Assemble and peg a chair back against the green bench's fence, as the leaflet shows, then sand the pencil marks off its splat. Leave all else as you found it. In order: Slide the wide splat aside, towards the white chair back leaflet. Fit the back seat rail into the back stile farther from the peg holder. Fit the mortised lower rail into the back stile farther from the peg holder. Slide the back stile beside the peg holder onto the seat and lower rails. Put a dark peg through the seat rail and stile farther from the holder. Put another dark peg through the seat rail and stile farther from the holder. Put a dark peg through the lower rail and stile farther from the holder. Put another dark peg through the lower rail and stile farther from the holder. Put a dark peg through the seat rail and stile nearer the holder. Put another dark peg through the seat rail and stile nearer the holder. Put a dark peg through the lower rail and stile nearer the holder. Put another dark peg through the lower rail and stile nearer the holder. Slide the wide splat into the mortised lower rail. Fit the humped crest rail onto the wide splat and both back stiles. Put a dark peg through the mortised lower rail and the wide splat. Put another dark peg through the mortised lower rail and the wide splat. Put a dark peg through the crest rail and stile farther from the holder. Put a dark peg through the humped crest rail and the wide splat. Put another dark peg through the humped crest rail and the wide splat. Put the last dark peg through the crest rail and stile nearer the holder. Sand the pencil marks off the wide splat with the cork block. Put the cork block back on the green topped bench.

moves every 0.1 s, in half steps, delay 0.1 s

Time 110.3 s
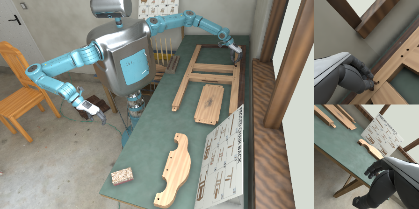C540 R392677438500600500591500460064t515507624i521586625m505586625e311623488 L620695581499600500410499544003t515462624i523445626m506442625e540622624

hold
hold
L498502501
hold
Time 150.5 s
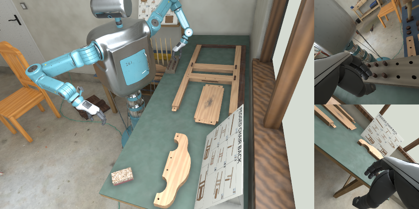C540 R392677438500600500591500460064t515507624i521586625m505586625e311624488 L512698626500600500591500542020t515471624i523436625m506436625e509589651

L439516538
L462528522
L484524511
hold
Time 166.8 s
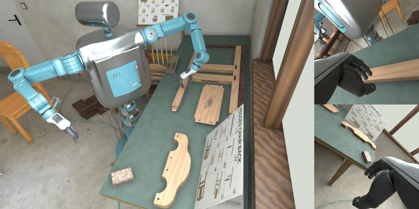C540 R360677417500600500582500443064t515507624i521586625m505586625e290623480 L521697524500600500597500524023t515472625i524433626m506435626e535612585

Lt498551485i498452484m498445485
Lt499539481i497465483m498455482
Lt498521486
Lt501509492
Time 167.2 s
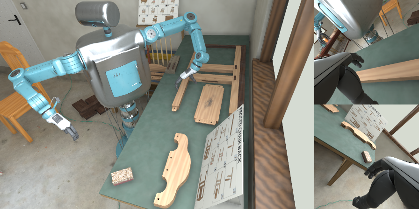C540 R360677417500600500582500443064t515507624i521586625m505586625e290623480 L521697524500600500597500524096t514527615i523378612m505380615e535612585

hold
L505500494500496500500t502497503i500505503m500503503
L526500477497484500500t501495505i500506505m500504504
L553502461493468497500m500505505
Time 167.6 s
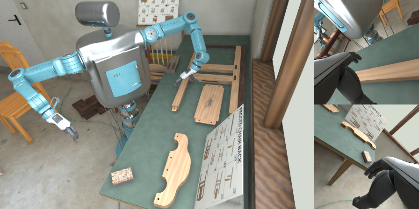C540 R360677417500600500582500443064t515507624i521586625m505586625e290623480 L521697523500600500597500525096t515535607i521371608m504370609e535612585

L581504455490450497500t500496503i500504503m500505504
L601506459488436494500t500497502i500504503m500505504
L616506467489428491500
L624504472490428490500t500498501
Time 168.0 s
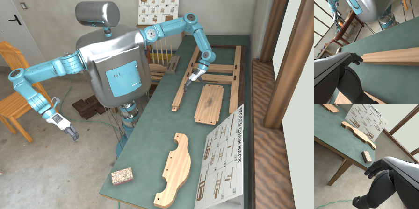C540 R360677417500600500582500443064t515507624i521586625m505586625e290623480 L537697514504600495583500555096t515530612i521378613m504377614e536614584

L625504459490436490500t500500499
L620504441492446489500t500496503i500504502m500503501
L608504424495456489500t500500501i499500500m500501500
L592506419496464491500t500498501i500503501m500502500
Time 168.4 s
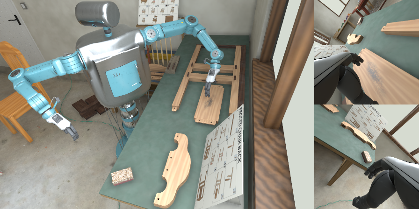C540 R360677417500600500582500443064t515507624i521586625m505586625e290623480 L563698505513599492549500587096t515528613i521380615m504379616e537618581

L567518431497476492500t500495502i500505502m500503500
L543526453498486494500t500501499i500498499m500498500
L520518476t500502499
L507506493500498497500
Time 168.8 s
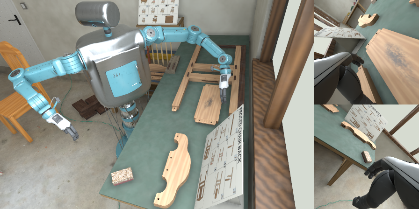C540 R360677417500600500582500443064t515507624i521586625m505586625e290623480 L578702491519598493532500595096t515524616i521384617m504382616e540630570

hold
hold
L500522500
L500542500
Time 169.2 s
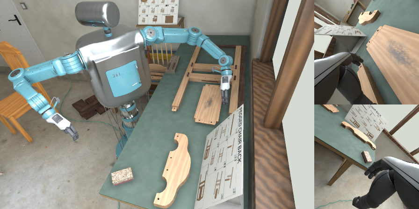C540 R360677417500600500582500443064t515507624i521586625m505586625e290623480 L579702490520598494531500595096t515527614i521379614m504378616e540631569

L499550498498498501500
L500544500
L499540498500500500500
L498534501e499512488
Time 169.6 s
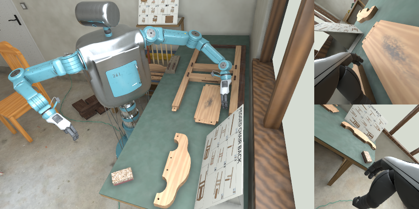C540 R360677417500600500582500443064t515507624i521586625m505586625e290623480 L579712490519598493530501595096t515527614i521379614m504378616e539636566

L492524503
L486510505
L479504508
L472502509
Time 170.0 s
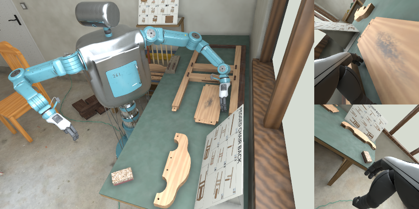C540 R360677417500600500582500443064t515507624i521586625m505586625e290624480 L578717491520598494530500595096t515527614i521379614m504378616e539637565

L466502511i501500500
L466500511
L472500509
L480500507
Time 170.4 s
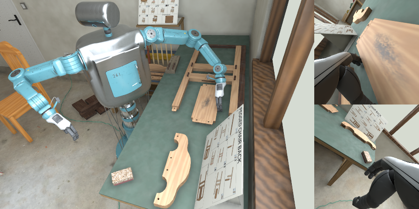C540 R360677417500600500582500443064t515507624i521586625m505586625e290624480 L572717493520598494530500595096t514527614i520379614m504378616e539634570

L488502504t502500500i502500501
hold
hold
Lt502500499i502501500
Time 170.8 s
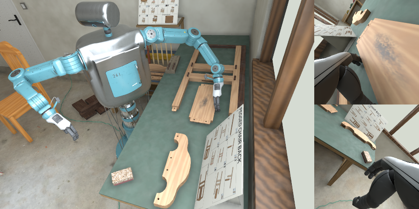C540 R360677417500600500582500443064t515507624i521586625m505586625e290624480 L569717494520598493530500595096t514527614i520378615m504378616e538633572

hold
L496500501t503501499
L494500502500498500500t502504498
Lt502505497i502501500
Lt501505497
hold
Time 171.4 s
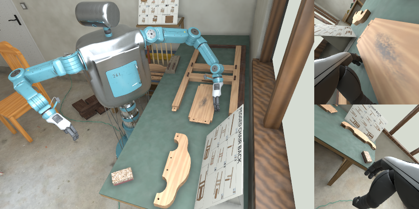C540 R360677417500600500582500443064t515507624i521586625m505586625e290624480 L568717494520598493529501596096t516525615i522380615m504378616e538633572

Lt502504498
L500496500t501501499i500498499m500501500
L504470499t500495504i499501501m500503501
L507440495t500490506i499505502m500505501
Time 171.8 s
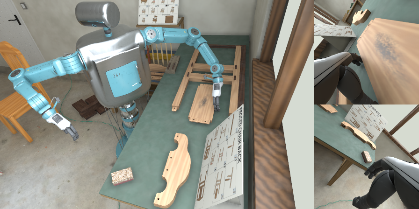C540 R360677417500600500582500443064t515507624i521586625m505586625e290624480 L568717494520598494529500596096t515529613i522380614m504379616e538633572

L495422482498500501500t500488506i499507503m500505501
L478424462498500504500t500491504
L456452433496502508500t500494502m500501500
L439482409494504512500t500509495i500494498m500495498
